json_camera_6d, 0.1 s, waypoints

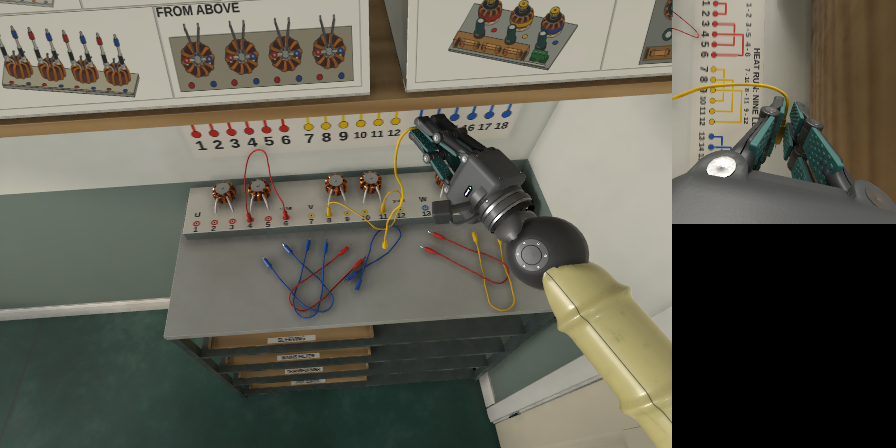R 140 -135 588, -46 -73 50, 21 -63 -74, 11. Base. Camera 965, -3 -54 -84
{"arm": {"position": [0.140, -0.135, 0.588], "rotation": [-0.861, 0.240, -0.448, 0.209, -0.635, -0.744], "gripper": 0.011}, "base": [0.000, 0.000, 0.000]}

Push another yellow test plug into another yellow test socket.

{"arm": {"position": [0.140, -0.135, 0.588], "rotation": [-0.861, 0.241, -0.448, 0.209, -0.634, -0.744], "gripper": 0.008}, "base": [0.000, 0.000, 0.001]}
